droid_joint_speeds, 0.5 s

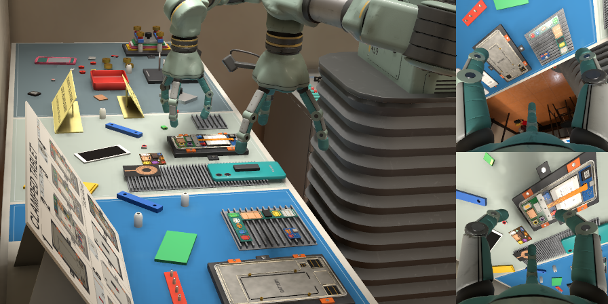R joints 84 43 -90 105 -129 106 88, 485 -210 90, 0 0 -100, -52 86 0, 87, tips 0 -52 150, 44 26 150, -44 26 150. L joints 113 55 -102 121 -110 109 -61, 409 262 221, 0 0 -100, 0 -100 0, 142, tips 0 82 147, 71 -41 147, -71 -41 147. Torso joints 365. Base. Camera 786 1410 696, -23 -89 -39, -97 22 6

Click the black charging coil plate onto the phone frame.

[0.00, 0.00, 0.00, 0.00, 0.00, 0.00, 0.00, 0.00, 0.000, -0.020, -0.005, 0.018, 0.010, -0.005, -0.018, 0.010, -0.005, 0.00, 0.00, 0.00, 0.00, 0.00, 0.00, 0.00, 0.00, 0.000, 0.000, 0.000, 0.000, 0.000, 0.000, 0.000, 0.000, 0.000, 0.000, 0.000, 0.000, 0.000]
